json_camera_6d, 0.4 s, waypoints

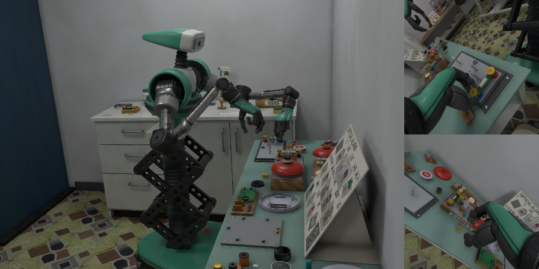R 198 -19 1668, 7 96 28, 99 -2 -17, 29, tips 15 25 124, 24 69 125, 7 70 126, -10 40 66, -22 39 59. L 394 3 2072, 7 96 27, 58 -26 77, 17, tips 15 -32 124, 24 -64 125, 6 -63 125, -10 -41 57, -22 -41 52. Base. Camera 648, -7 -96 -28
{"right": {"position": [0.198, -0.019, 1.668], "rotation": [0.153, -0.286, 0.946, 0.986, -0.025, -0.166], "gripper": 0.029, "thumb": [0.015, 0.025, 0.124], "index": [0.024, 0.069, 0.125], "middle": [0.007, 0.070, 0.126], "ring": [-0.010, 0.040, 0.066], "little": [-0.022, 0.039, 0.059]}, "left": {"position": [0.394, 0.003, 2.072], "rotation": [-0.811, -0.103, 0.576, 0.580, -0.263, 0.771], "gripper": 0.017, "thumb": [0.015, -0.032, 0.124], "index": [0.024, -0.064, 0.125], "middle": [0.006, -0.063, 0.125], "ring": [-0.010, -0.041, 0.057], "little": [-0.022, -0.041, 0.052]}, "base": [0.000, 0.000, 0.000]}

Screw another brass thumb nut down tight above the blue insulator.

{"right": {"position": [0.198, -0.019, 1.669], "rotation": [0.147, -0.286, 0.947, 0.987, -0.024, -0.160], "gripper": 0.029, "thumb": [0.014, 0.024, 0.125], "index": [0.024, 0.068, 0.125], "middle": [0.007, 0.071, 0.126], "ring": [-0.010, 0.041, 0.065], "little": [-0.021, 0.039, 0.059]}, "left": {"position": [0.393, 0.003, 2.072], "rotation": [-0.974, 0.009, 0.226, 0.214, -0.282, 0.935], "gripper": 0.020, "thumb": [0.015, -0.029, 0.124], "index": [0.023, -0.067, 0.125], "middle": [0.006, -0.064, 0.125], "ring": [-0.010, -0.041, 0.058], "little": [-0.021, -0.041, 0.052]}, "base": [0.000, 0.000, 0.000]}
